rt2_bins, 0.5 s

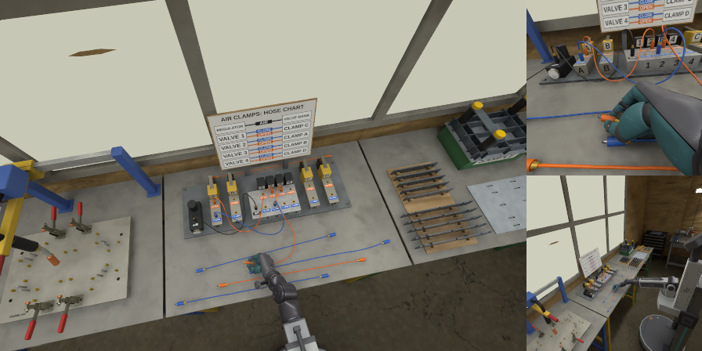R 695 146 13, 20 66 -73, 96 -29 -1, 0, tips 17 39 122, 16 61 122, 7 32 72, -8 28 66, -17 31 57. Base. Camera 493 103 1165, 47 -7 -88, -19 -98 -2

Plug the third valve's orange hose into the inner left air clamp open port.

0 129 129 166 109 124 138 255 128 121 131 126 137 130 128 128 129 127 129 128 128 128 129 128 128 128
